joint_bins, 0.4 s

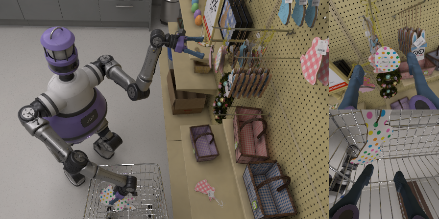R joints 75 1 -123 36 -80 87 14, 537 -184 651, -30 -39 -87, 44 -87 23, 50. L joints 100 -11 22 86 128 86 -17, 547 437 1441, 78 61 -14, 61 -79 0, 100. Torso joints 158. Camera 1007 -469 2306, -33 48 -81, 76 65 8

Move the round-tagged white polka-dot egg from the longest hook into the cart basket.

133 126 130 128 129 133 128 128 128 128 128 128 128 128 128 255 128
